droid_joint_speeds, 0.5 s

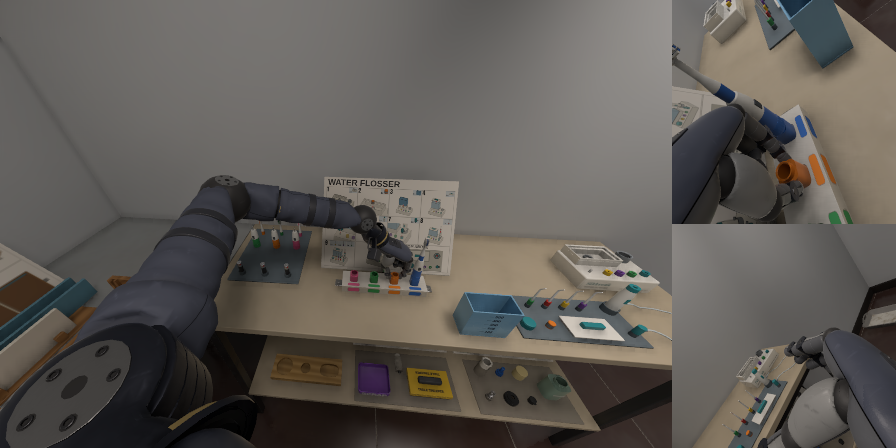R joints -37 32 77 129 99 -56 54, 336 -471 290, 71 67 -21, 69 -72 3, 96, tips 15 -12 123, 21 106 124, 4 106 125, -13 107 122, -28 104 102. L joints 93 47 -111 91 105 -34 -20, 588 170 53, 2 -2 -100, -57 82 -3, 8, tips 15 -30 124, 15 -62 125, 7 -45 63, -10 -43 56, -22 -42 51. Torso joints 639. Base. Head 36 36. Camera 119 50 566, 66 47 -59, 58 -81 0

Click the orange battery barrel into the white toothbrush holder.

[0.00, 0.00, 0.00, 0.00, 0.00, 0.00, 0.00, 0.00, 0.000, 0.000, 0.000, 0.000, 0.000, 0.000, 0.000, 0.000, 0.000, 0.000, 0.000, 0.000, 0.000, 0.000, 0.000, -0.04, -0.01, 0.01, -0.03, 0.00, 0.02, -0.02, 1.00, 0.000, 0.000, 0.000, 0.000, 0.000, 0.000, 0.000, 0.000, 0.000, 0.000, 0.000, 0.000, 0.000, 0.000, 0.000, -0.001, 0.000, 0.000, 0.000, 0.00, 0.00]
